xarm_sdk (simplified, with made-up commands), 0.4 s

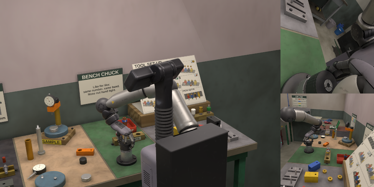R 385 -20 80, 0 0 -100, -89 -46 0, 44, tips 13 12 105, 21 68 105, 5 69 105, -9 34 51. Base. Camera -962 700 867, 81 -48 -34, -53 -85 -4
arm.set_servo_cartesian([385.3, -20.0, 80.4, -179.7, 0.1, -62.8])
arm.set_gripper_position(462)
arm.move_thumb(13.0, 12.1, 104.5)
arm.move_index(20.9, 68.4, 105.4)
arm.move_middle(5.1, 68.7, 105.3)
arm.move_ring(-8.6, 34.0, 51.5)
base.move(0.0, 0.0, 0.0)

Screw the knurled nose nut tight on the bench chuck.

arm.set_servo_cartesian([384.6, -19.8, 80.8, -180.1, 0.0, -116.8])
arm.set_gripper_position(307)
arm.move_thumb(15.1, 40.8, 96.6)
arm.move_index(18.4, 54.4, 103.4)
arm.move_middle(4.8, 52.6, 101.3)
arm.move_ring(-8.6, 35.0, 48.9)
base.move(-0.2, 0.1, 0.0)
